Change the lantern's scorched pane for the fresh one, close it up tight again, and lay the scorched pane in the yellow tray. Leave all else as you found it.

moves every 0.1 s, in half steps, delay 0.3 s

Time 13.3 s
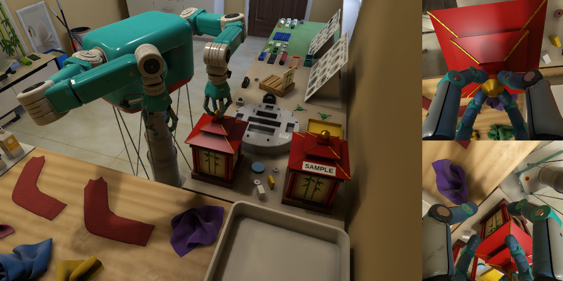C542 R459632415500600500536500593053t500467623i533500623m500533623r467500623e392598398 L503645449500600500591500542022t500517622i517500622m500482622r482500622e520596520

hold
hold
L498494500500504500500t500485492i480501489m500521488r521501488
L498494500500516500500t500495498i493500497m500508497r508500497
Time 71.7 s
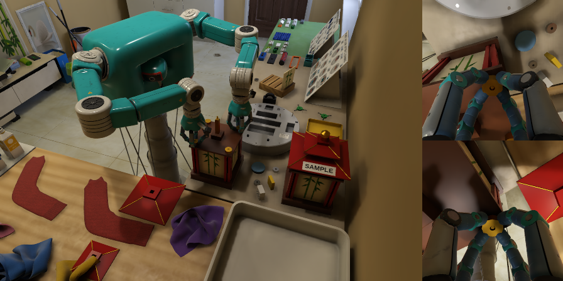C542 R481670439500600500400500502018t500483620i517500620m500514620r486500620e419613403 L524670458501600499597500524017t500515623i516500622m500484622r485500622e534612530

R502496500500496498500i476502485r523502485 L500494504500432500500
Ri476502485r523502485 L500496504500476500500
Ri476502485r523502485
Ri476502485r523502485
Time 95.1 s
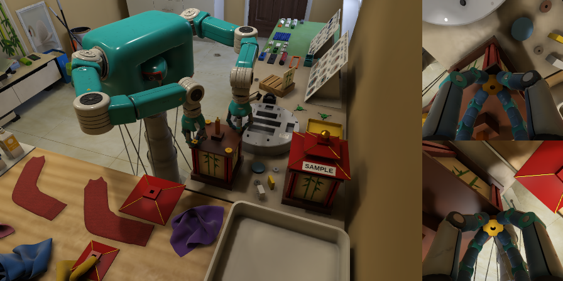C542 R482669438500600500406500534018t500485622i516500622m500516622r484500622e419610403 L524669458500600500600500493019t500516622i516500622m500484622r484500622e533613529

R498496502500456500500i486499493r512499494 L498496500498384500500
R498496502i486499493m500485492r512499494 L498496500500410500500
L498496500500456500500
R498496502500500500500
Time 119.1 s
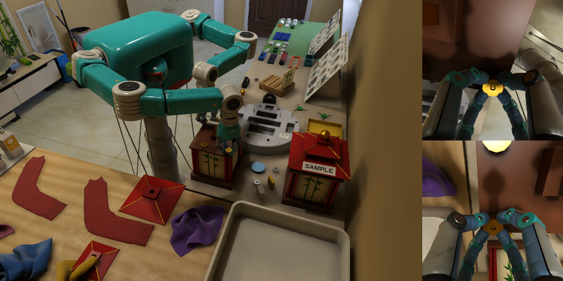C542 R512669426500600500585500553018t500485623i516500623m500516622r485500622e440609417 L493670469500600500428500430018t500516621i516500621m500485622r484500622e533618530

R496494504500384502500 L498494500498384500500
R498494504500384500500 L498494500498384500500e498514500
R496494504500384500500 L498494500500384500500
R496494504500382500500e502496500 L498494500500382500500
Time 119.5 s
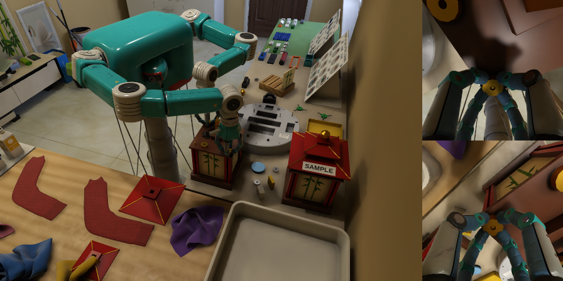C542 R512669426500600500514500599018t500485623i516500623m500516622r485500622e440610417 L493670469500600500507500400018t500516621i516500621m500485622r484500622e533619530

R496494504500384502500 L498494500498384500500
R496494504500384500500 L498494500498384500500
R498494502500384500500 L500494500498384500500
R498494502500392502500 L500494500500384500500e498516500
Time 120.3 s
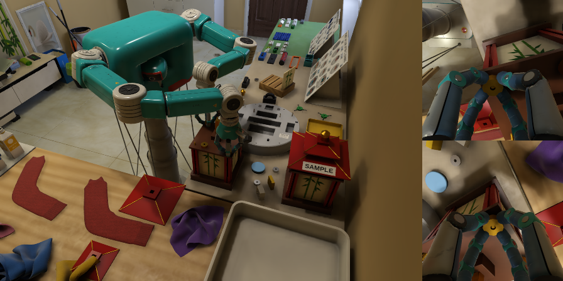C542 R512669426500600500400500505018t500485623i516500623m500516622r485500622e441611417 L493670469500600500597500524018t500516621i516500621m500485622r484500622e532624530

L498494502500496500500
hold
hold
hold
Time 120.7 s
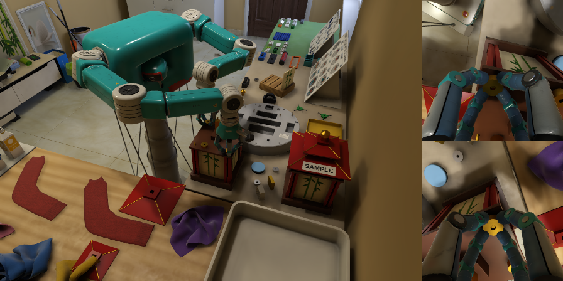C542 R512669426500600500400500500018t500485623i516500623m500516622r485500622e441611417 L493670469500600500580500560018t500516621i516500621m500485622r484500622e531625530

L498492502
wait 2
Rt500512494i483500491m500484492r516500492 L498492502500504500500t500491496i486500493m500514493r514500493
Rt500501500i499500500m500499500r501500500 L498492502500514500500t500501500i499500500m500501500r501500500
R496494502500504500500t500498500i501500500m500501500r499500500 L498492502500552498500t500501500i501500500m500499500r499500500
R498494502500514500500t500497500i502500500m500502500r498500500e498494500 L498494502500594498500t500502500i502500500m500498500r498500500
R498496502500552500500t500497499i503500499m500503499r497500499 L498496502500612500500t500503499i503500499m500497499r497500499
R498496502500594498500t500493499i506500499m500508499r493500499 L500496502500614500500
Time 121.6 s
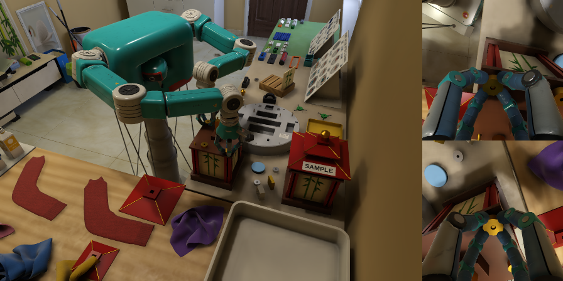C542 R512669426500600500400500500019t500484623i517500623m500516623r485500623e441611417 L493670469500600500583500556020t500517622i517500622m500484622r483500622e531625530

R498498502500612498500i506500499m500507500r493500500e502494500 L500496502500616500500
R498498500500616500500m500505501 L498498500500618500500t500501501i503500501m500496501r497500501
R498496502500616500500i502500500 L498498500500616498500t500502501i503500501m500496501r497500501e498496496
R498500502500616500500 L498498502500616498500t500503501i503500501m500496501r497500501
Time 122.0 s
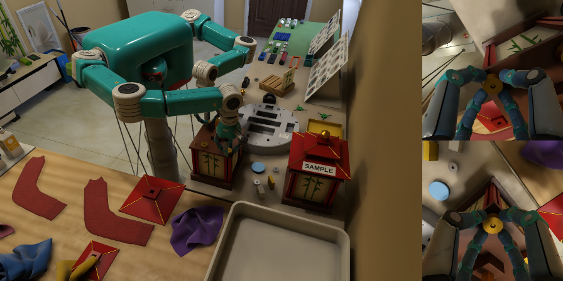C542 R512668426500600500407500538027t500480623i521500623m500520622r481500622e440611417 L493669469500600499599500483026t500521621i520500622m500481622r480500622e532622530

R498496500500616500500e498496500 L498496502500616500500t500502501i503500501r497500501
R498496502500616498500 L498496502500616500500t500502501
R498496502498616498500 L498498502500616498500
R498498502500616500500e502494502 L498498500500616498500
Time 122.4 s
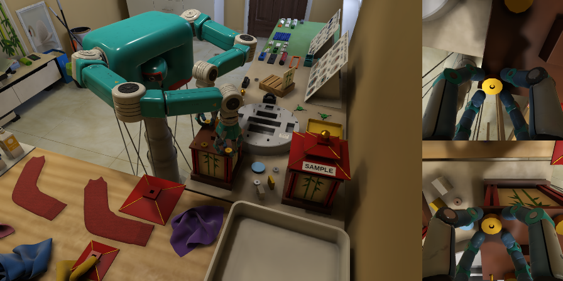C542 R512669426500600500469500595037t500475623i525500623m500525623r476500623e440610417 L493670469500600499550499414032t500523622i522500622m500477623r478500623e532621529

R498498502500616500500 L500498500502616500500
R500496502500618498500 L500498502502618500500m500499500
R498496502500618498500 L498496502500618500500
R498496500500616498500e500492500 L498496502500616500500
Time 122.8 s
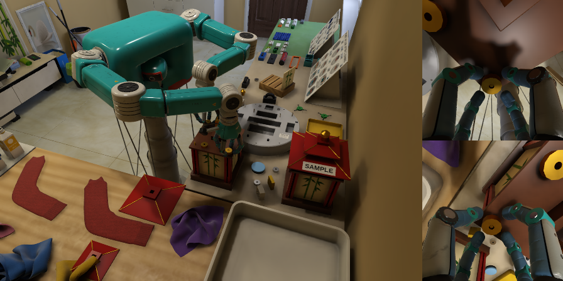C542 R511669426500600500552500585037t500475623i525500623m500525623r476500623e440609417 L493669469500600499467499406035t500524623i524500623m500476623r476500623e532618529

R498496500500616498500 L500498502500616498500
R500496502500616498500 L500498502500616500500
R498498502500616500500 L498496502500616500500
R498498502500616500500e502494502 L498496502500616500500
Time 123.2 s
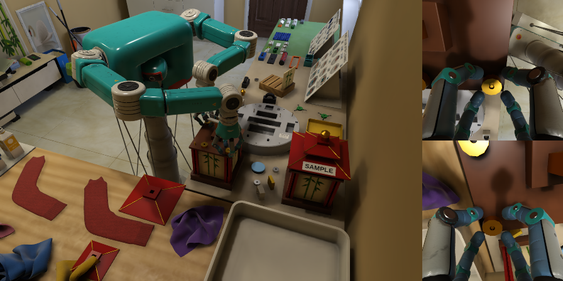C542 R511669426500600500599500514037t500475623i525500623m500525623r476500623e440608417 L493669469500600500406500466036t500525623i524500623m500475623r476500623e533617529

R498498502500616498500 L498498502500616498500
R498496502500616498500 L498498502500616498500
R500494500500616498500e500492500 L498496500502616500500
R500496500500616498500 L500496500502616500500
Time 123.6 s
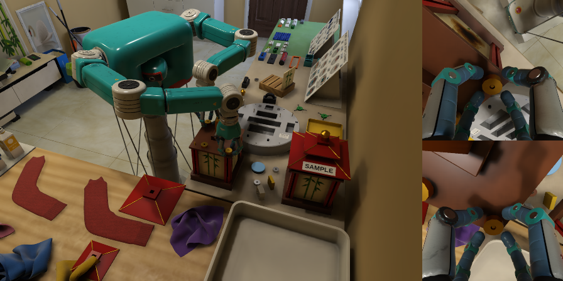C542 R511669427500600499575500433037t500475623i525500623m500525623r476500623e441608417 L493669469500600499413500550036t500525623i524500623m500475623r476500623e533615530

R500496502500616498500 L500498502500618500500
R498500502500616498500e502494502 L498498502500610498500
R498498502500618498500 L498496500500568498500
R498496500500608498500 L498496500500524500500
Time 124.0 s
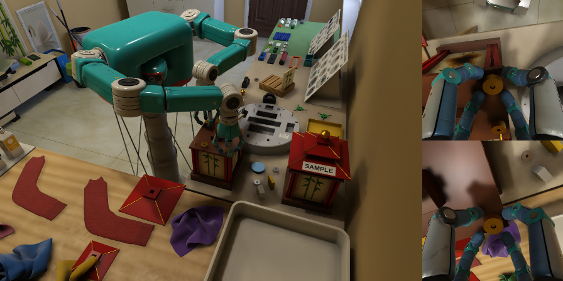C542 R512668426500600500497500400037t500475623i525500623m500525623r476500623e441606417 L493669469500600500482500598036t500525623i524500623m500475623r476500623e533614529

R498496500500568500500
R500496500500526500500
hold
hold
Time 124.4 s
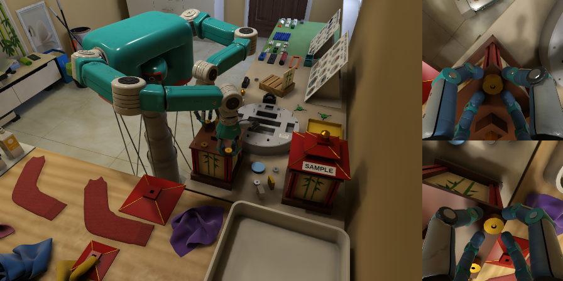C542 R512668427500600500423500436037t500475623i525500623m500525623r476500623e441605417 L493669469500600500534500594036t500525623i524500623m500475623r476500623e533614529

R498498502
hold
L500500502
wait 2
L498498500
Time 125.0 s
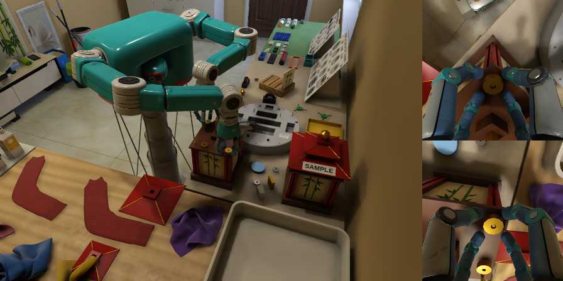C542 R512668426500600500416500445037t500475623i525500623m500525623r476500623e441605417 L493669469500600500534500594036t500525623i524500623m500475623r476500623e533614529

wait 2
R498496502500498500500t500508500i493500500m500492500r507500500 Lt500495500i495500500m500508500r505500500
R498496502500494500500t500501500i498500500m500497499r502500500 Lm500510500
R500496502500492500500t500507498i490500497m500489496r510500497 L498498502500498500500t500495500i495500500m500505500r506500500
R500498500500484500500t500504500i496500500m500495500r504500500 L498498502500494500500t500495500i495500500m500505500r506500500
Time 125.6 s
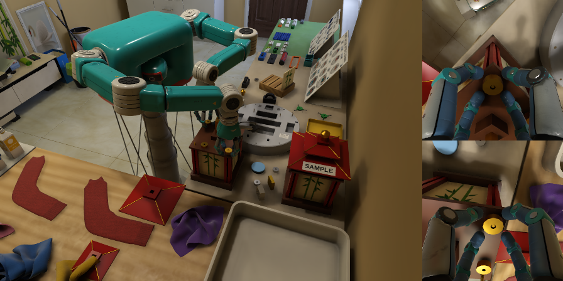C542 R512669426500600500417500445037t500475623i525500623m500525623r476500623e441605417 L493670469500600500534500594036t500524623i524500623m500475623r476500623e533614529

R498498502500446500500t500503501m500497501e498496500 L498498502500492500500t500495500i495500500m500503500r505500500
R498496502500406500500t500502501i503500501m500504501r499500501 L498496502500484500500t500498499i496500498m500505498r504500498
R498496502500388502500i498500499m500498499r501500499 L498496502500446500500t500494497i490500495m500512495r511500495
R498498502500384502500t500506496i489500495m500489495r510500495 L498498502500406500500t500490494i485500492m500518491r517500491e498510498
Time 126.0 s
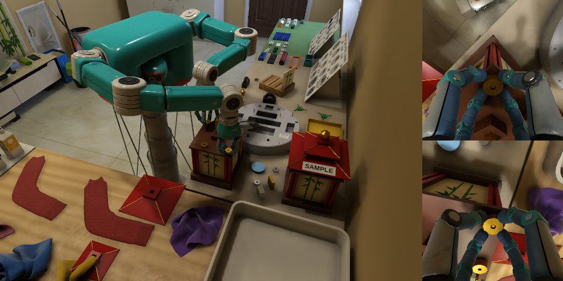C542 R512668426500600500424500435023t500482622i518500622m500518622r483500622e441606417 L493670469500600500531500595022t500518623i519500623m500482623r482500624e533614529

R498498502500384500500t500512494i481500491m500480491r518500491 L498496502498388500500m500516491r516500492
R498496502500384500500t500514492i479500489m500478488r520500489 L498496502498386500500i487500494
R498494504500384500500t500508496i487500494m500486493r513500494e500500500 L498496502500386500500e500500500
R498494504500384502500r512500494 L498496502500384502500m500515492
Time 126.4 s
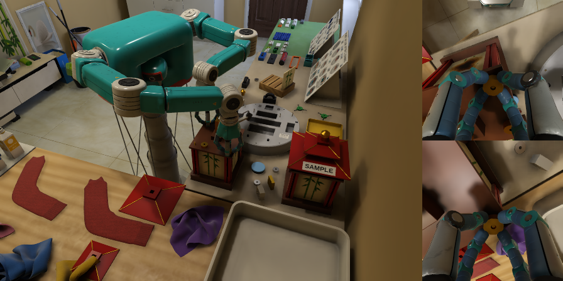C542 R512669426500600500497500400020t500484622i517500622m500517622r484500622e441606417 L493670469500600500482500598019t500516622i516500622m500484623r484500623e533615529

R498494504500384502500i486500493m500485492r513500493 L498496502498384500500
R498494504500384500500t500509495i484500492m500483491r516500492 L498496502498384500500e500514502
R498496504500384500500t500511494i482500490m500481489r518500490 L496496502500384500500
R498496504500384502500i481500489m500480488r519500489 L498496502498382502500
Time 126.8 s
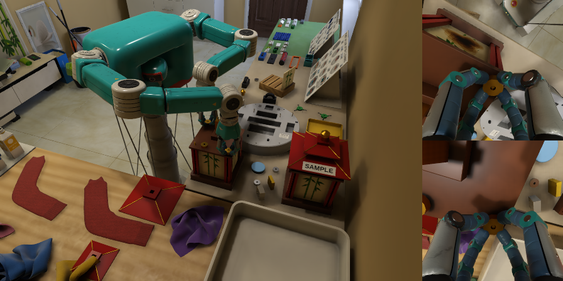C542 R511669426500600500574500433019t500485622i517500622m500517622r485500622e440607417 L493670469500600500414500550019t500516622i516500622m500484623r484500623e533615529

R498494504500384502500e502498502 L498496500498384500500t500490495i485500492m500518490r517500490
R498494504500384500500t500512494m500480489 L496496500500384500500t500488494i483500491m500520489r519500489
R498494504500384500500 L496496500500384500500t500490495i486500493m500518491r517500491
R498494504500384502500 L498496500498384500500t500488494i483500491m500520489r519500490
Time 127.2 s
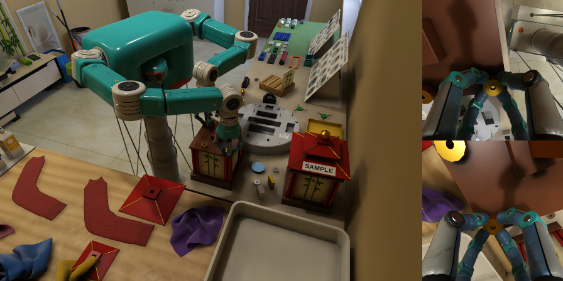C542 R512669426500600500599500512018t500485622i516500622m500516622r485500622e440609417 L493670469500600499406500467019t500516622i516500622m500484623r484500623e533617530

R498494504500384502500 L498494500498384500500t500487493i481500489m500522487r521500488
R498494504500384500500e502500500 L498496500498384500500
R498494504500384500500 L498496500498384500500
R498494504500384502500 L498494500498384500500
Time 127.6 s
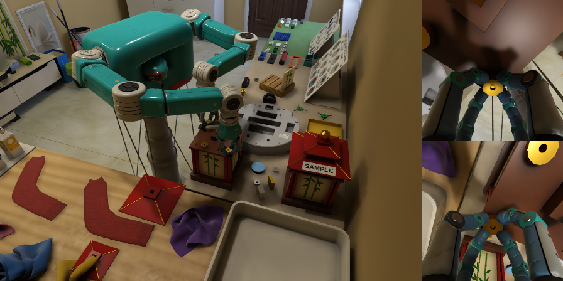C542 R512669426500600500555500583018t500484622i516500622m500516622r485500622e440609417 L493670469500600500464500407018t500516622i516500622m500484623r484500623e532619529

R498494504500382502500e502500502 L498496500498384500500
R496494502500382500500 L498496500498384500500
R496496502500384500500 L498496500500384500500e496514498
R498496502500386500500 L498496500500384500500
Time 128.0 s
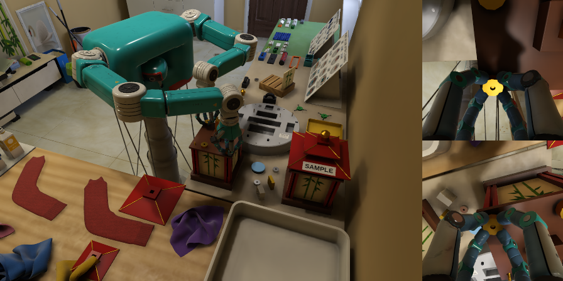C542 R512668426500600500472500596018t500484622i516500622m500516622r485500621e441610417 L493670469500600500548500412018t500516622i516500622m500484623r484500622e532620530

R498494502500384502500e502496502 L498494500498384500500
R498494502500390502500 L498496500498382500500
R498494502500432500500t500511494i483499491m499483491r517499491 L500496500500384500500
R498496502500476498500t500509495i485499492m499485492r515499492 L500496500500392500500
